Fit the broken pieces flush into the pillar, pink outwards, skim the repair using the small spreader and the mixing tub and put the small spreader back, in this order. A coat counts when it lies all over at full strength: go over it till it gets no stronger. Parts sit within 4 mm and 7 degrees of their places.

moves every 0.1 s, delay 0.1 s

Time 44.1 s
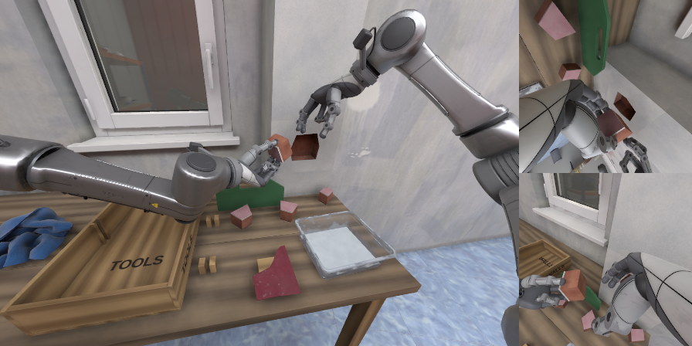C527 R537526365465592481462505592066t512510634i525592636m507592635r489544571e617533311 L510540361570461560482410461040t514477634i526421636m507420635r489453560e391518303

R551509495500512490500 L520509504491482498500t502467489
R551509496501512491500 L520509504492482498500t502467489
R550509496501512491500 L521508505491482499500t502467489
R550510496501512491500 L521508505491482499500t502467489
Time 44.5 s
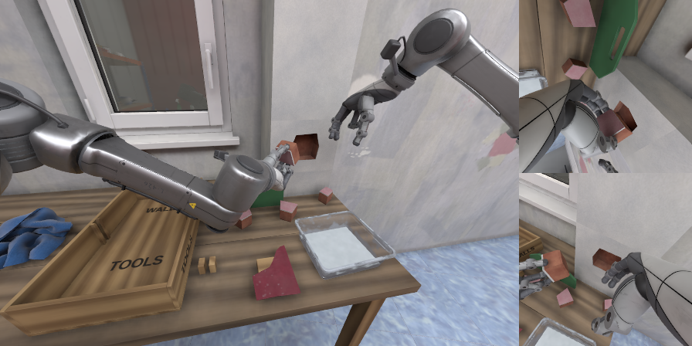C527 R557531364474595485478509597066t512510634i525592636m507592635r489544571e628532298 L517544364554467578489406468040t514477634i526421635m507420635r489453560e411510309

R550509496502512491500 L521508505491482498500t502467489
R550510496502513491500 L521508506491482498500t502467489
R550509495502513491500 L521508506491483499500t502467489
R550509495503512491500 L521508506492483499500t502467489
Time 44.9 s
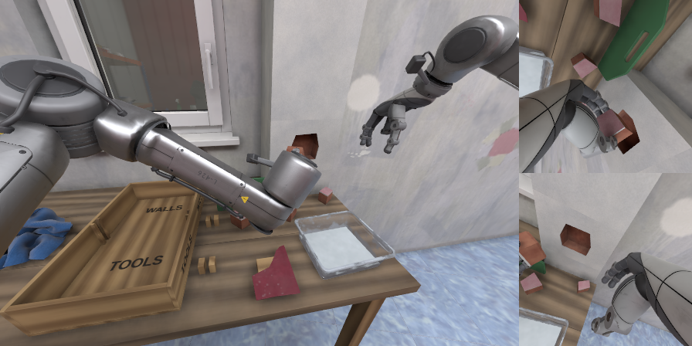C527 R582536362485598492500508600066t512510634i525592636m507592635r489544571e635530284 L526549368528479594495402480040t514477634i526421635m507420635r489453560e433506311

R550509496503512492500 L521508506492482498500t502467489
R548509496503512493500 L522507506491482498500t502467489
R540508496503510494500 L519507510492484499500t502467489
R529505497503508495500 L515506516493487499500t502467489
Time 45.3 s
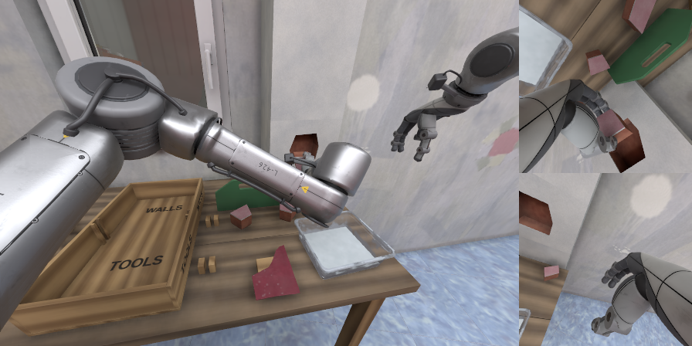C527 R604541361495600497519504598066t512510634i525592636m507592635r489544571e640527270 L535554371503491600497400491040t514477634i526421635m507420635r489453560e454508311

R516502498502505497500 L508504521495490499500t502467489
R505500499 L501501526497494499500t502467489
R500499499 L497500526t502467489
L496499524t502467489
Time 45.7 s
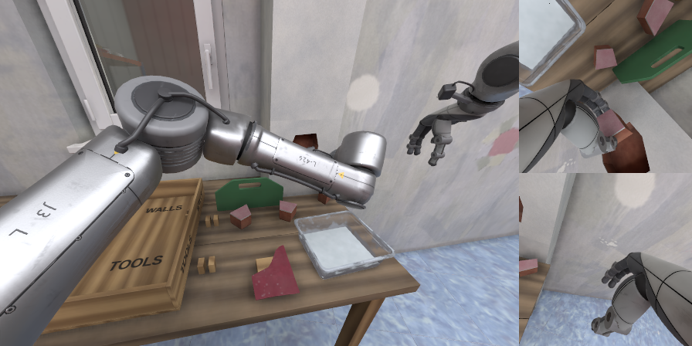C527 R613543360499600500526500596066t512510634i525592636m507592635r489544571e641526264 L539557380487500599497400499040t514477634i526421635m507420635r489453560e465513310

L497498516t502467489
Lt501467489
Lt501467489
Lt501467489
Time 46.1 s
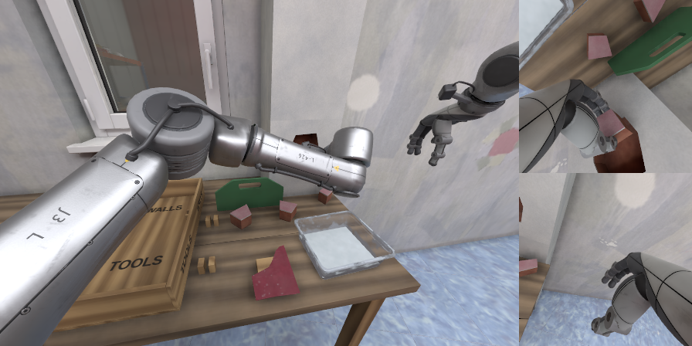C527 R613543360499600500526500596066t512510634i525592636m507592635r489544571e641525263 L538557387487500599497400500040t514477634i526421635m507420635r489453560e466516311

Lt501467489
Lt501467489
Lt501467489
L498498499t501467489
R498498499 Lt501467490
Lt501467490
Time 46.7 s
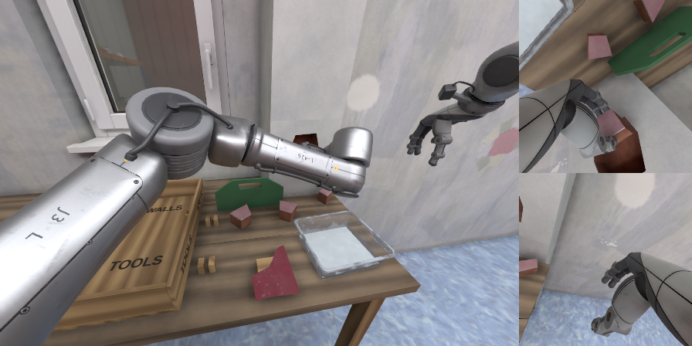C527 R613543360499600500526500596066t512510634i525592636m507592635r489544571e641525263 L538557387487500599497400499040t514477634i526421635m507420635r489453560e466515311

Lt501467489
Lt501467489
Lt501467489
L498499499501500499500t501467489
L497499501501500498500t501467489
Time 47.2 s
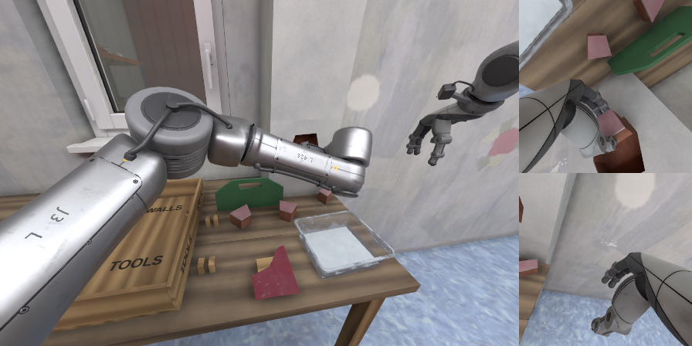C527 R613543360499600500526500596066t512510634i525592636m507592635r489544571e641526264 L538556387487500599497400499040t514477634i526421635m507420635r489453560e466515311

L496499503t501467489
L497498505501501499500t501467490
L497498506t501467490
L497498507t501467489
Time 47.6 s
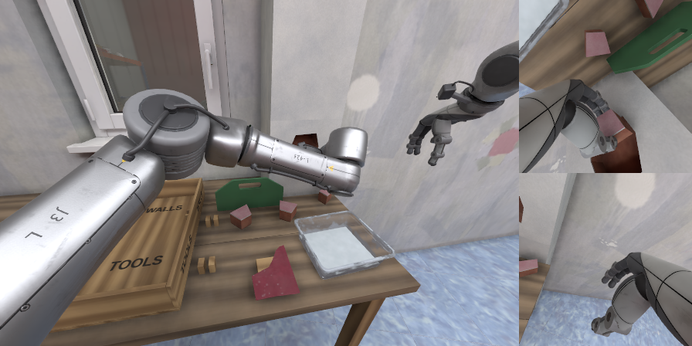C527 R613543360499600500526500596066t512510634i525592636m507592635r489544571e641526264 L537557390488499599495400498040t514477634i526421635m507420635r489453560e465516312

L497499508t501467489
L496500509t501467489
L496500509t501467490
L496500509t501467490
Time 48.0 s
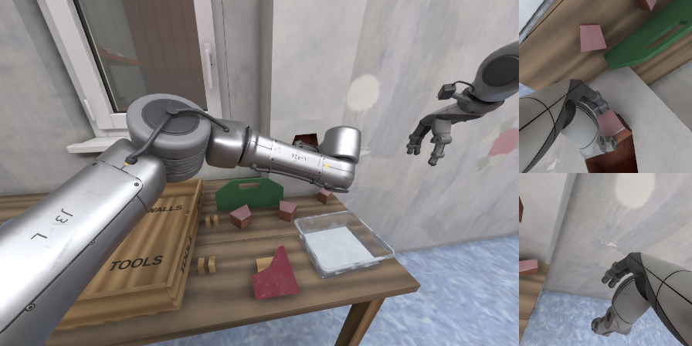C527 R613543360499600500526500596066t512510634i525592636m507592635r489544571e641526264 L536557394488499599495400498040t514477634i526421635m507420635r489453560e464517312

L497499504t501467489
L498499500t501467489
Lt501467489
Lt501467490
Lt500476494i499513497m499512497
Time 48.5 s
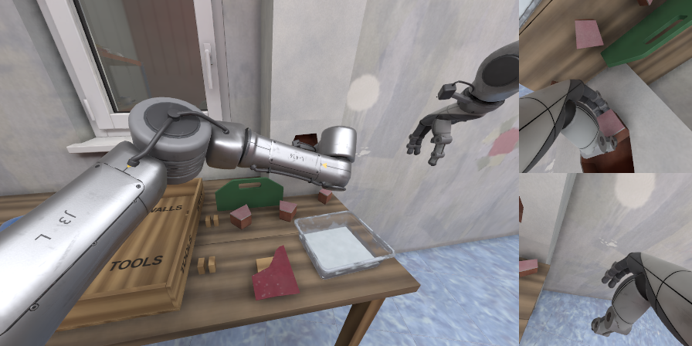C527 R613543360499600500526500596066t512510634i525592636m507592635r489544571e641526264 L535557396488499599495400498040t514477634i526421635m507420635r489453560e464519313

Lt500493499i500504499m500504499
Lt500501500i500499500m500499500
hold
Li500499500
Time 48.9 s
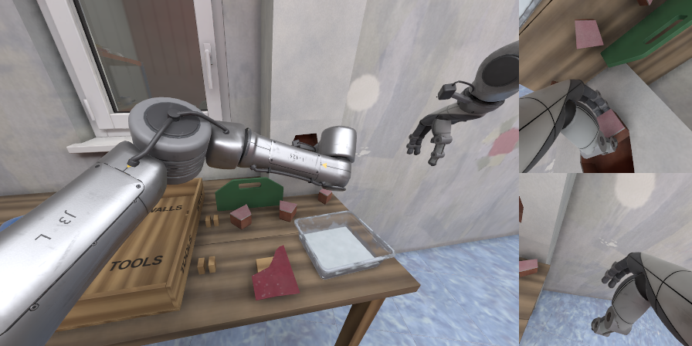C527 R613543360499600500526500596066t512510634i525592636m507592635r489544571e641525264 L535557396488499599495400498043t514478634i526420635m507419635r489453560e464519313

Lt500501500m500500499
Lt500503500i500497500m500498500
Lt499507500i499495500m500495500r500502504
Lt499504500m500495500r500501505
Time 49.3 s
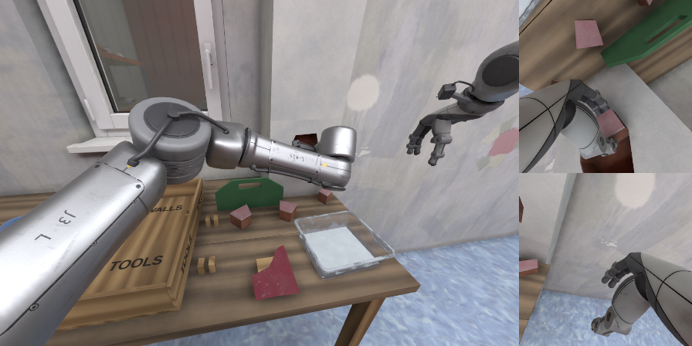C527 R613543360499600500526500596066t512510634i525592636m507592635r489544571e641526264 L535557396488499599495400498048t514480634i526417636m507416635r489453560e464519313

Li500499500m499497500r500501506
L500499496i500501500m499501500r500501506
L501499487t500499500m500503500r500501505e503494497
L502497480r500502504e502491496
